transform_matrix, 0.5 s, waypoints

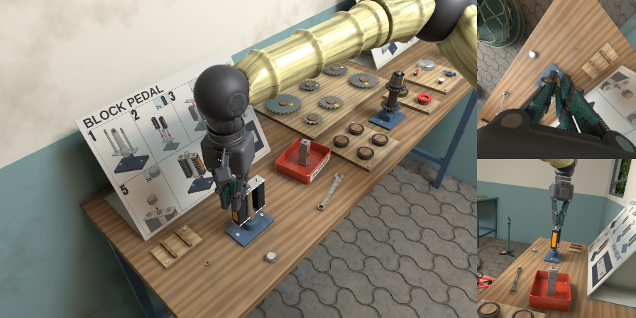R 739 -137 147, -1 0 -100, 100 1 -1, 9. Camera 525 294 667, 31 -68 -66, -93 -37 -6
matrix: -0.009 1.000 -0.007 0.739 1.000 0.009 -0.002 -0.137 -0.002 -0.007 -1.000 0.147; gripper: 0.009

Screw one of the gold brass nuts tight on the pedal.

matrix: 0.884 0.468 -0.003 0.754 0.468 -0.884 -0.005 -0.145 -0.005 0.003 -1.000 0.146; gripper: 0.006
